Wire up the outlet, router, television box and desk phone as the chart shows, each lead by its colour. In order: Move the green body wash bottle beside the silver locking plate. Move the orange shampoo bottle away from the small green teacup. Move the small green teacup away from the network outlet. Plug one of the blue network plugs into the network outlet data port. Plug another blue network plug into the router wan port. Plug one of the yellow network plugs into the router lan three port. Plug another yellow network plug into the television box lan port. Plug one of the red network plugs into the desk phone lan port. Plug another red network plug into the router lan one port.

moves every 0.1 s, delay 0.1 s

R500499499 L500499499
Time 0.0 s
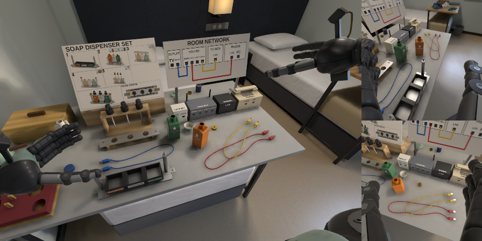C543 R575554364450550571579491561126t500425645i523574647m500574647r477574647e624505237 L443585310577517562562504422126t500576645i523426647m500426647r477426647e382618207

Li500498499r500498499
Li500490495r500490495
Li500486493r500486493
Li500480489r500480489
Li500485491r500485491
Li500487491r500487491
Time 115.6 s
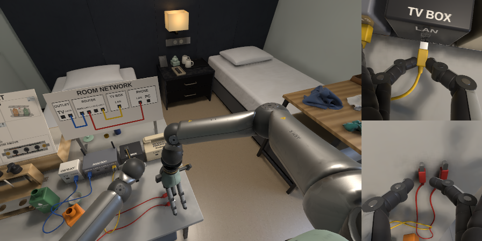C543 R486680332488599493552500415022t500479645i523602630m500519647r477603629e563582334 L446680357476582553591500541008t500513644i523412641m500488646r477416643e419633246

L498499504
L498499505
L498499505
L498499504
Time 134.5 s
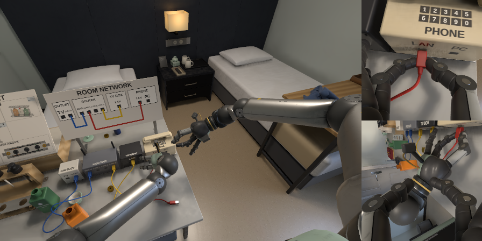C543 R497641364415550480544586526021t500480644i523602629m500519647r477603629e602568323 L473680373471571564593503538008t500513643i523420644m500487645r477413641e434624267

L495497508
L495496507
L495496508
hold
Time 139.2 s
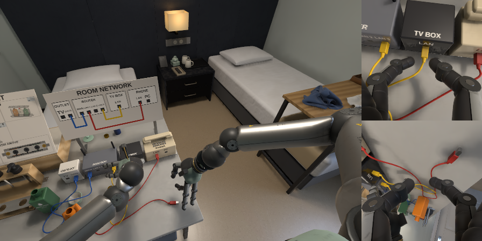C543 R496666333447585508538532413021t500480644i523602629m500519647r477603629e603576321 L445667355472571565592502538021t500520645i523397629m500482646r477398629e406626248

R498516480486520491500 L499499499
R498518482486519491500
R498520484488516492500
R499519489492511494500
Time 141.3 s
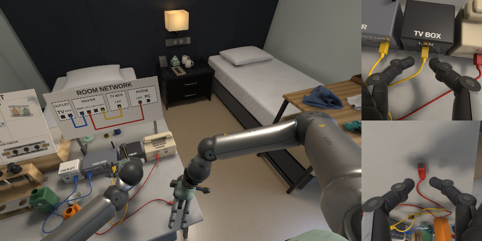C543 R495680322466594499502500400021t500480644i523602629m500519647r477603629e589583327 L445666356472571565593502538021t500520645i523397629m500482646r477398629e406626248

R499505499500499500500
R499505499500499500500
R499505499
R499505498500499500500
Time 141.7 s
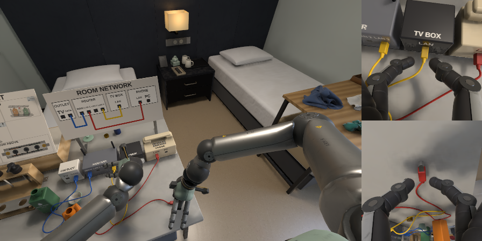C543 R495683322466594499504500400021t500480644i523602629m500519647r477603629e588584327 L445666356472571565593502538021t500520645i523397629m500482646r477398629e406626248

R499505498
R500505499
R500504500
R500504499
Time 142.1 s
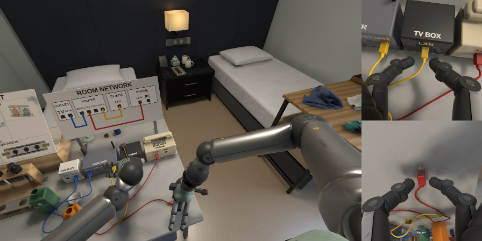C543 R495685322466594498505500400021t500480644i523602629m500519647r477603629e587586326 L445666356472571565593502538021t500520645i523397629m500482646r477398629e406626248

R500505499
R500505499
R499505499
R500505499
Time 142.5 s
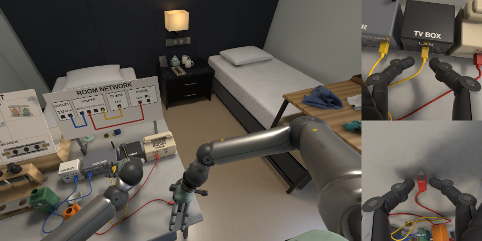C543 R495688322466594498505500400021t500480644i523602629m500519647r477603629e587587326 L445666356472571565593502538021t500520645i523397629m500482646r477398629e406626248

R500499499t500499501
hold
Rt500499501
hold
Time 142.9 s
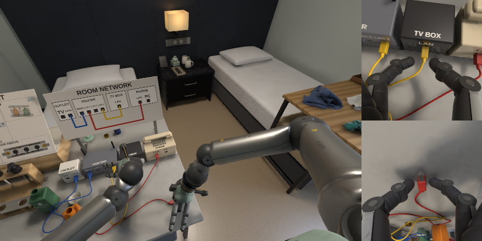C543 R495688322466594498505500400022t500480645i523602629m500519647r477603629e587587326 L445666356472571565592502538021t500520645i523397629m500482646r477398629e406626248

hold
hold
Rt500503500m500496500
Rt500505500m500494500
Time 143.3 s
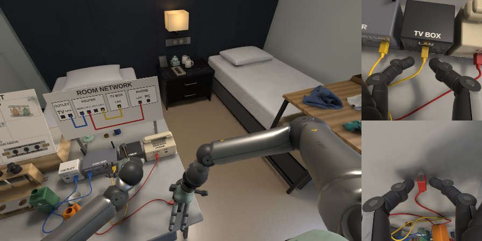C543 R495688322466594498505500400022t500480645i523602629m500519647r477603629e587587326 L445666356472571565593502538021t500520645i523397629m500482646r477398629e406626248

Rt500505500
Rt500505500m500495500
Rt500506498i500499501m500490496r500498502
Rt500514494i500495504m500479490r500494505
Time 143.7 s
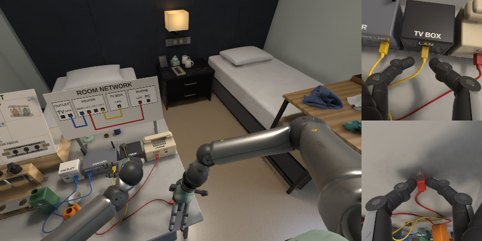C543 R495688322466594498505500400011t500484645i523602629m500513647r477603629e587587326 L445666356472571565592502538021t500520645i523397629m500482646r477398629e406626248

R500497499t500515493i500494505m500478488
R499492499501499500500t500508497i500494505m500489496r500494505 L499498497
R495483501503497502500t500506498i500494505m500492497r500494505 L499497495500501499500
R489474503506493505500i500494505m500491497r500494505 L498497494501502499500
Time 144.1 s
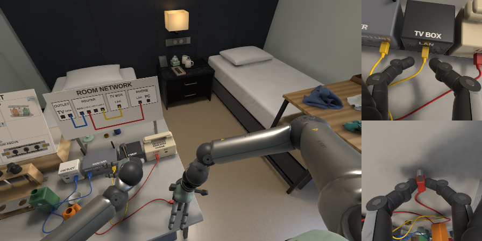C543 R494686322465594499507501400008t500485644i523597634m500511646r477597634e587586326 L445666355472571565593502538021t500520645i523397629m500482646r477398629e406626247

R484470505510489508500i500493505r500493505 L497496492501503498500
R479473505512486510500i500494504 L497495490501504498500
R476476507514484512500 L496494487501504497500
R475480508515483513500t500505498i500496502m500491496r500496502 L495493485501505497500
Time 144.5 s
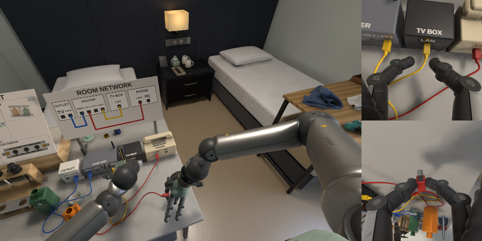C543 R486674325453588506523518404008t500485644i523589640m500511646r477590639e590583326 L444664352478571567594499533021t500520645i523397629m500482646r477398629e405628242

R475484507515483513500t500506498i500496502r500496502 L495492483502506496500
R476486507515483513500t500507497i500496502m500489495r500495503 L494490482502507495500
R476487508514483513500t500509497i500495502m500487495r500495503e501502499 L493489481502508495500e515516459
R476489508514483513500t500510496i500495502m500485493r500495502 L493489479502509495500
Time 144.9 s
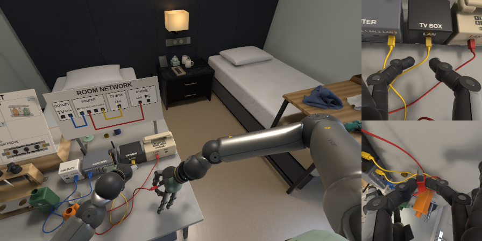C543 R475667329436576509540544419008t500485644i523585642m500511646r477585642e593584325 L442660345489571570597491524021t500520645i523397629m500482646r477398629e407634227

R476491508515483513500t500509496i500495502m500486494r500497501 L492490480503508495500
R476493508515484513500t500510496i500496502m500485493r500498501 L492491480503508495500
R476493509515484513500m500483493r500497501 L492490480502509495500
R476494508515483513500t500507498m500489496r500496502 L492491479502509495500e518505488
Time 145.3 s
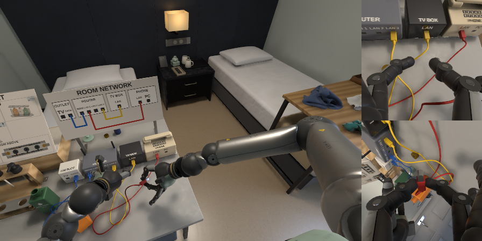C543 R464663333421561506547567443008t500486644i523579645m500511646r477581644e591586325 L439656337503568573598484511021t500520645i523397629m500482646r477398629e417640211

R476495509514483512500t500508497m500487494r500497501 L493493482502509495500
R475496509514483512500t500504499m500492497 L494494485502508495500
R475498509515483513500i500501499m500493497r500501499 L496496487501507495500
R476500508515484513500i500502499r500503499 L497498491501506496500
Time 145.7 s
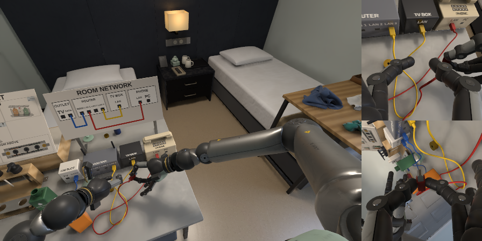C543 R453661337411545496544585472008t500485645i523578645m500511646r477577645e584589327 L437653329517565574597476498021t500520645i523397629m500482646r477398629e421641206

R477500508514485512500i500503498r500504498 L498499495501505497500e494498501
R479501507512486510500i500504498m500494497r500504498 L501502499500504498500
R484501506510489508500i500504498 L502503502500502499500
R489501504507493506500m500494498r500503499 L501502502
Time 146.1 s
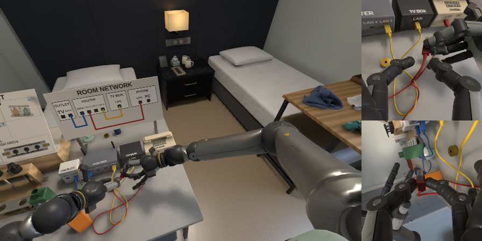C543 R443661340407531482532595498009t500485645i523581643m500512646r477581643e572594328 L436654328525564573596473492021t500520645i523397629m500482646r477398629e418640206

R495500501503496503500t500505498m500492497 L501500500
R498499499501498501500i500499501m500491497r500499500
Ri500498501r500497501 L501499499
Rt500505498
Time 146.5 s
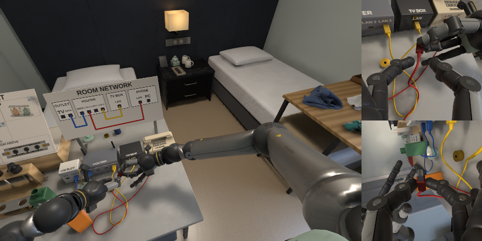C543 R441661341407528478528596504009t500485645i523582643m500512646r477582643e566595328 L437654328525563573596472491021t500520645i523397629m500482646r477398629e418640206

Ri500498501m500492497r500498501
hold
hold
R501499499i500501500r500501500
hold
Ri500501499m500493497
R501500499
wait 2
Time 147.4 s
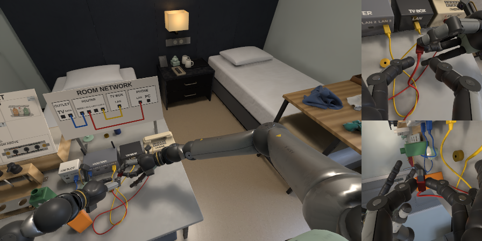C543 R441661341407528479528596504009t500485645i523581643m500512646r477581644e566595328 L437654328525563573596473491021t500520645i523397629m500482646r477398629e418640206

L501501501
Rm500491497 L501503503
Ri500499501r500499500 L501506507501500501500
L502510510
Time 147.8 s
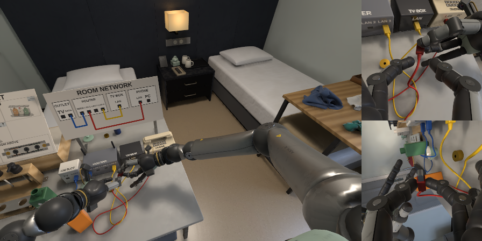C543 R441662341407528479528596504009t500485645i523581643m500512646r477581644e567595328 L437655329525563573596473491021t500520645i523397629m500482646r477398629e419640207

L503511512501500501500
L504510512
Rm500492497 L503507509500500501500
L502504505
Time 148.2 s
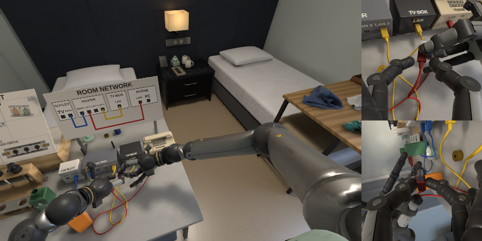C543 R441662341407528479528596504009t500485645i523581644m500512646r477580644e566595328 L438660334524563574596474491021t500520645i523397629m500482646r477398629e422641209

Ri500502499m500493497r500502499 L501502501
hold
Rt500504498r500503499
Ri500502499
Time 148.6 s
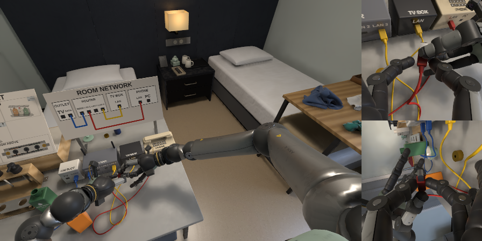C543 R441662341407528479528596504009t500485645i523581643m500512646r477581643e567595328 L438661336524563574596474491021t500520645i523397629m500482646r477398629e422641210

Rt500505498m500492497r500501500 Lt500499500m500501500
Ri500499500r500499501 Lt500495500m500504500
Rt500506498i500498501m500491497r500497501 Lm500505500
Ri500497502 Lt500495500
Ri500497502r500498501 Lt500495500m500505500
Rr500497501 Lt500499500m500501500
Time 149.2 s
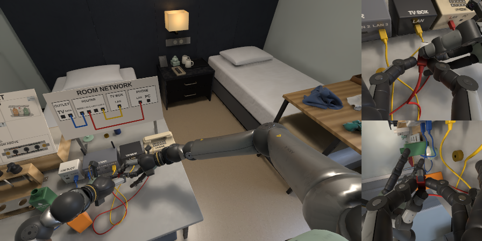C543 R441662341407528479528596504009t500485644i523581644m500512646r477581644e566595328 L438661336524563574596474491014t500516645i523397629m500485647r477398629e422641210

Lt500490496i500502501m500515493r500502502
Lt500480490i500504504m500531483r500505504
Lt500472483i500506505m500541472r500506505
Rt500505498i500500499m500492497r500502499 Li500506505m500539474r500506505
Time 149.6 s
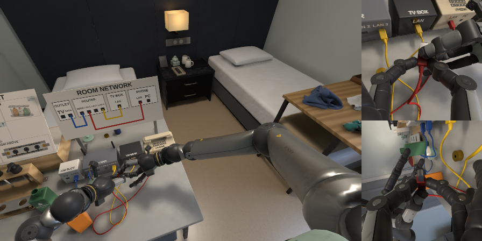C543 R441662341407528479528596504009t500485644i523579645m500512646r477578645e566595328 L438661336524563574596474491010t500515645i523399631m500488646r477399630e422641210

Ri500501499 Lt500472484i500506505r500506505
R501499500i500502499m500493497r500503499 Lt500473485i500506505m500540474r500507505
Ri500503499r500503499 Li500507505m500540473r500507505
Rt500504499m500494498r500502499 Lr500507504
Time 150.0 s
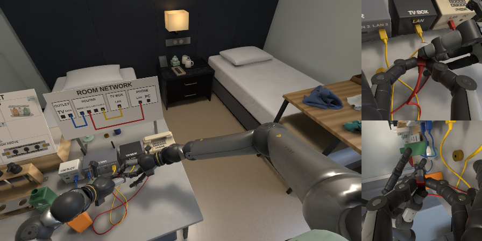C543 R441662341407528478528596504009t500485644i523580644m500512646r477580644e566595328 L438661336524563574596474491008t500513644i523406636m500488646r477406636e422641210

Rt500501499i500499500m500498499r500499500 Lr500507504
Rt500499500i500498501m500501500r500498501 Li500503502r500507504
Li500503502r500507504
Rt500499500m500501500 Lr500507503
